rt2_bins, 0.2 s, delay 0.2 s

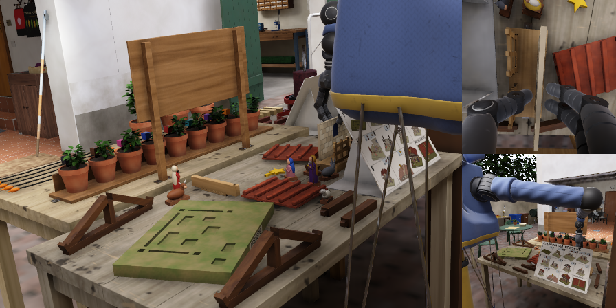R 639 -644 151, 3 -1 -100, 100 0 3, 21, tips 0 -22 176, 15 21 178, -15 21 178. Base. Camera -316 941 554, 66 -71 -26, -75 -66 -9

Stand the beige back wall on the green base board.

0 128 128 128 128 128 128 219 128 128 128 128 128 128 128 128 128 128 128 128
